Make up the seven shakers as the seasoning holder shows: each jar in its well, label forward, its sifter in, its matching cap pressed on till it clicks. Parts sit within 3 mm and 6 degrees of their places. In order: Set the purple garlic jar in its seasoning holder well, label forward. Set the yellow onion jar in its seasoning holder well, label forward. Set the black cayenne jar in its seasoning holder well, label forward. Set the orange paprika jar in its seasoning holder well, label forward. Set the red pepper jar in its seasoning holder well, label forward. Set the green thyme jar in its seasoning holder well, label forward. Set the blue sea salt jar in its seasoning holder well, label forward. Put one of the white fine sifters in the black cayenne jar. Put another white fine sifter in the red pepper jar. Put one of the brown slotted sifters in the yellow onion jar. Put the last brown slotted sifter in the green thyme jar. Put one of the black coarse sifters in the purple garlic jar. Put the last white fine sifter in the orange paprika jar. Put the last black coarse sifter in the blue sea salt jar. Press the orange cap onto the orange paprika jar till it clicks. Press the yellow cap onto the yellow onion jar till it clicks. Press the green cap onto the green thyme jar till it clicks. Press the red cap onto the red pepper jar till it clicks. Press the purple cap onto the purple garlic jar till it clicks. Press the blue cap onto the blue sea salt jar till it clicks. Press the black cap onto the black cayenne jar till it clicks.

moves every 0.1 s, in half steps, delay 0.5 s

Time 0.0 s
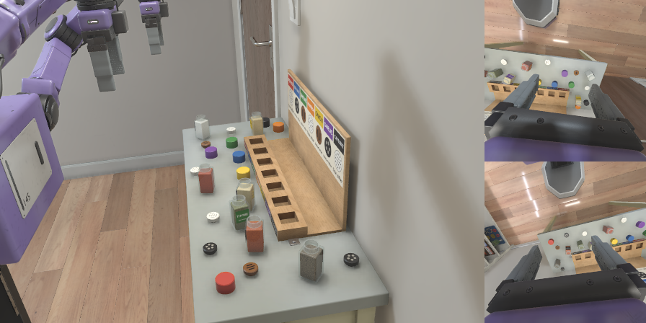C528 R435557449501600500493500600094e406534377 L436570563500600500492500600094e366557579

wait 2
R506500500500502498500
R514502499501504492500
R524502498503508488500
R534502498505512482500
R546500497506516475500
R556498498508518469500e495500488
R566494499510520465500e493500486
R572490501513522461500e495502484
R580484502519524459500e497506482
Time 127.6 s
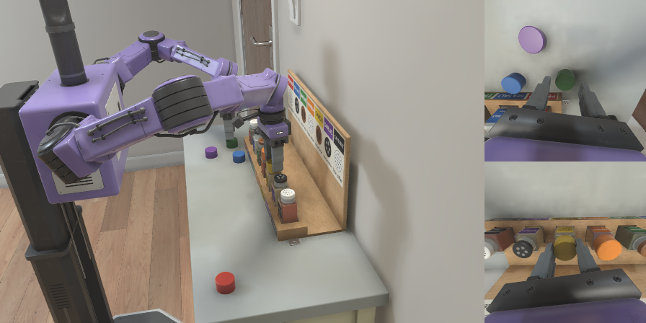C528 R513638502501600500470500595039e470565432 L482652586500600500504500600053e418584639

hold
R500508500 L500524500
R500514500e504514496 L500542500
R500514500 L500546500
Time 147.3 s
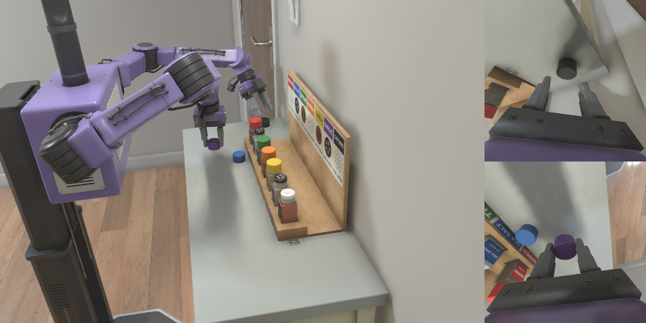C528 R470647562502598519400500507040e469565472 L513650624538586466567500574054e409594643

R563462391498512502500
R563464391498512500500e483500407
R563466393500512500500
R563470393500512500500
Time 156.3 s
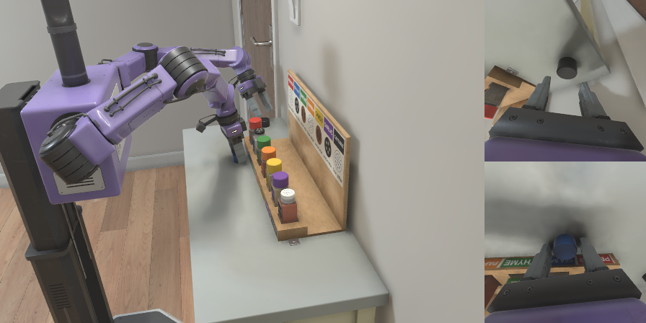C528 R489659559518598506470500595054e463565483 L513649624538586466567500574054e409594643

R502460500
R502432500
R506410500e492464478
R512394497e492462474
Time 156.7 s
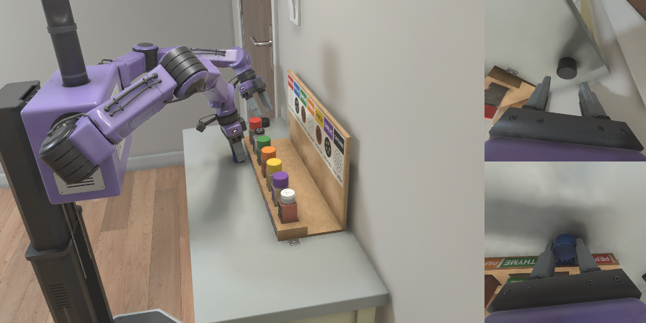C528 R489659559518598506470500595040e463565483 L513650624538586466567500574054e409594643

R522390496e492468476
R538392497e493476482
R550404496e497488488
R560430496e504504498
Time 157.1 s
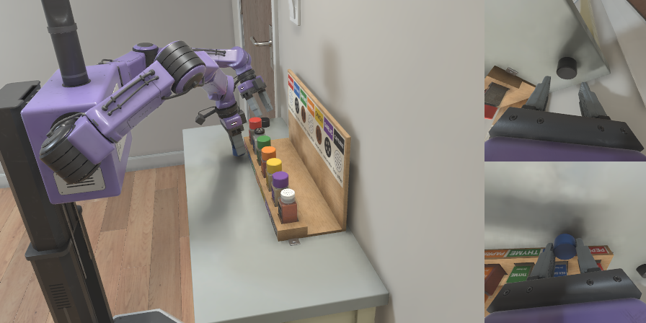C528 R489651559518598506470500595040e462561482 L513650624538586466567500574054e409594643

R564462496e510516503
R554496496
R540516497
R520520499
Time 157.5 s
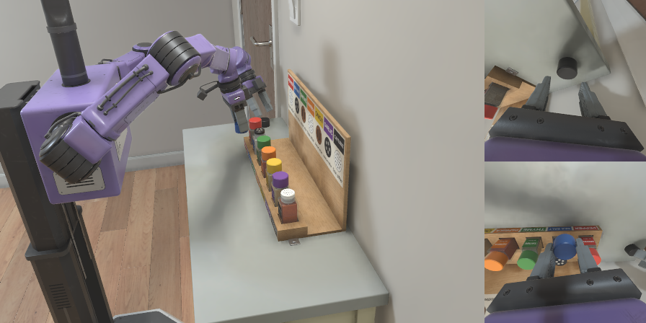C528 R494631558518598506470500595040e461555478 L513649624538586466567500574054e409594643

hold
hold
hold
hold
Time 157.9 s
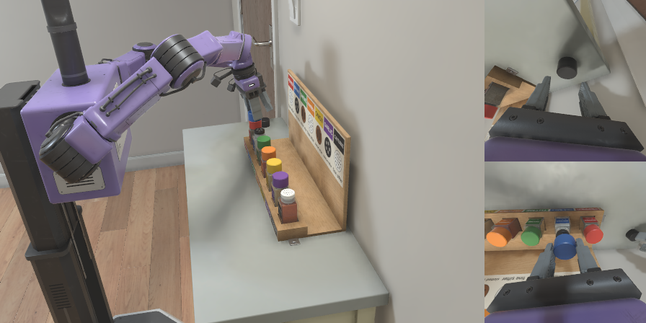C528 R504625558518598506470500595040e462557478 L513649624538586466567500574054e409593643

R502512498
R504526498
R502532498
R500530498
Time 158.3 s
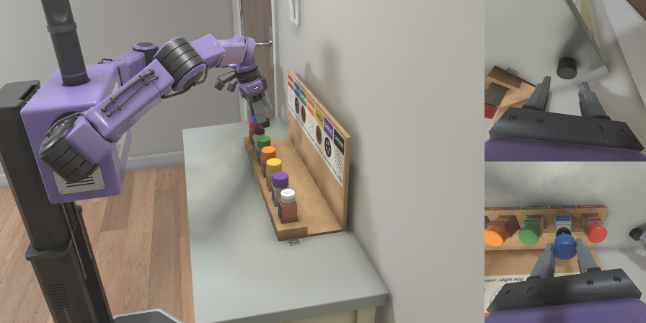C528 R506627558518598506470500595040e463559478 L513650624538586466567500574054e409593643

R500528498
R500530498
R500530500
R500530500
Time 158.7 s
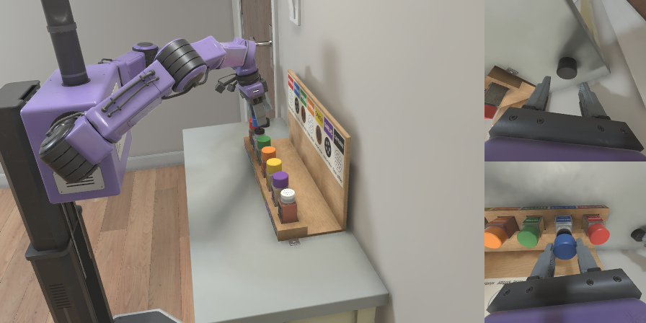C528 R506629557518598506470500595040e464559478 L513650624538586466567500574054e409593643

R502530500
R502528500e508518501
R502530500
R502536500
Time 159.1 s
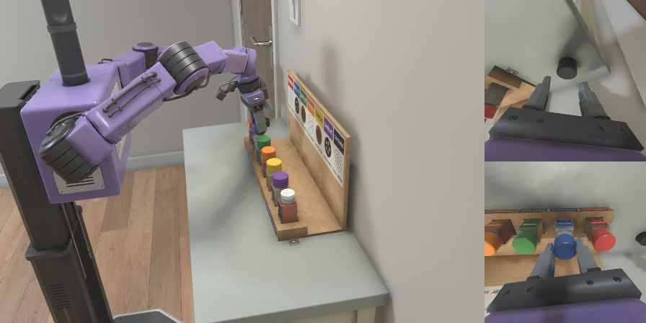C528 R506635557518598506470500595040e464561479 L513649624538586466567500574054e409593643

R502540500
R504540502
R504542502
R502540502
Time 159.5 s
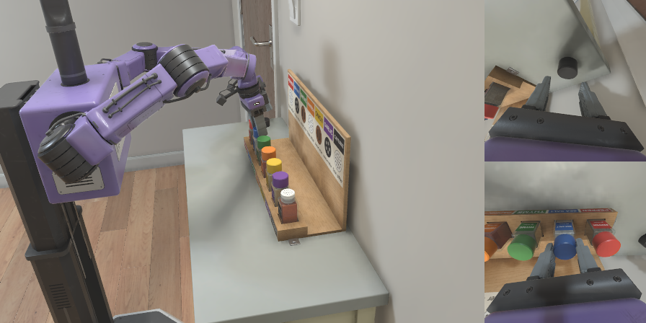C528 R507638557519598506470500595040e465563479 L513649624539586466567500574054e409593643

R502526500
R500512500
R500496500
R500484500
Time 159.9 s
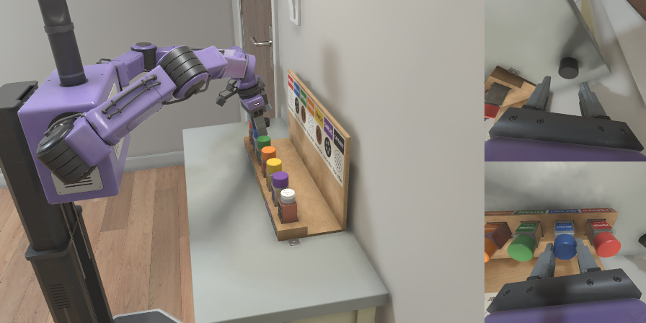C528 R507638557520598507470500595040e465564479 L512649624539586466567499574054e409593643

R498482500
hold
R498494498
hold
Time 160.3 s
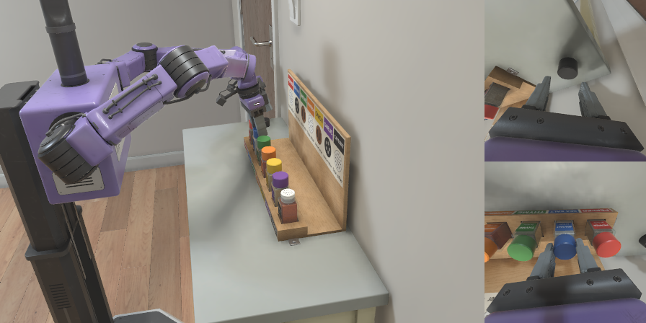C528 R507638557519598506470500595040e465563479 L513650624538586466567500574054e409594643

hold
hold
hold
L498516498
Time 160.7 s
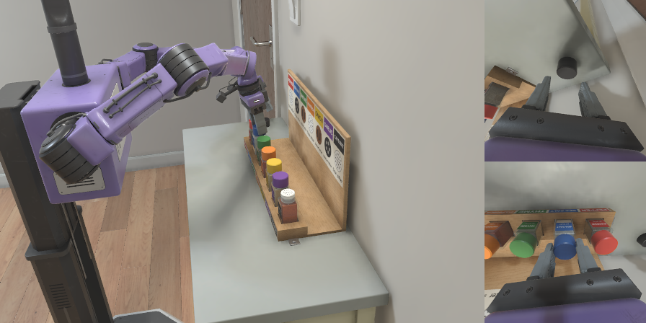C528 R506636557518598506470500595040e464562479 L513649624538586466567500574054e409594643

L498532498500502500500
R500508500 L498546498
R500516500 L500544500
R500516500 L500534500
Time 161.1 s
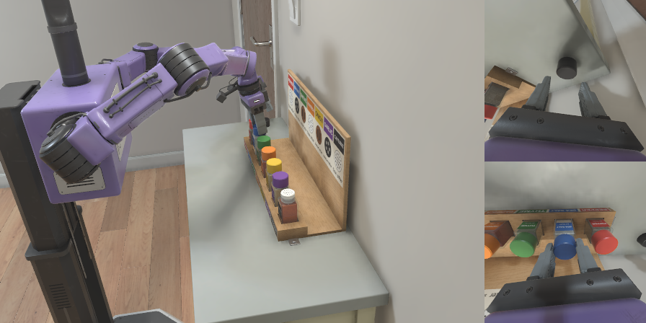C528 R507636557518598506470500595040e464562479 L513650624538586466567500574054e409594643

L500520500
L498510500
hold
hold
